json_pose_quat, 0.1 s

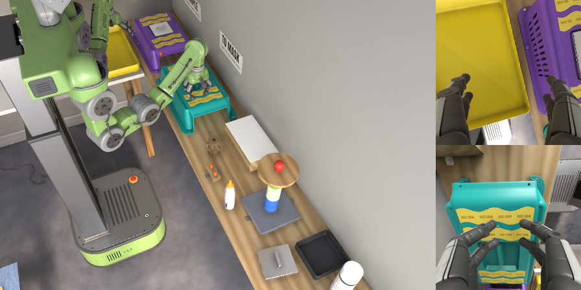R 509 3 150, 3 14 -99, -100 0 -3, 38, tips 18 -27 147, 18 27 147, -18 27 147, -18 -25 146. L 297 577 160, 14 23 -96, 96 -26 8, 126, tips 18 74 147, 18 -74 147, -18 -74 147, -18 74 147. Base. Camera 79 -1172 1256, 27 59 -76, 91 -41 0
{"right": {"position": [0.509, 0.003, 0.150], "rotation": [0.061, -0.706, 0.705, 0.039], "gripper": 0.038, "thumb": [0.018, -0.027, 0.147], "index": [0.018, 0.027, 0.147], "middle": [-0.018, 0.027, 0.147], "ring": [-0.018, -0.025, 0.146]}, "left": {"position": [0.297, 0.577, 0.160], "rotation": [0.050, -0.783, -0.607, -0.128], "gripper": 0.126, "thumb": [0.018, 0.074, 0.147], "index": [0.018, -0.074, 0.147], "middle": [-0.018, -0.074, 0.147], "ring": [-0.018, 0.074, 0.147]}, "base": [0.000, 0.000, 0.000]}

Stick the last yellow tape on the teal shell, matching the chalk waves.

{"right": {"position": [0.540, 0.004, 0.156], "rotation": [0.119, -0.707, 0.697, -0.018], "gripper": 0.036, "thumb": [0.018, -0.026, 0.147], "index": [0.018, 0.026, 0.147], "middle": [-0.018, 0.026, 0.147], "ring": [-0.018, -0.026, 0.147]}, "left": {"position": [0.297, 0.577, 0.159]}}
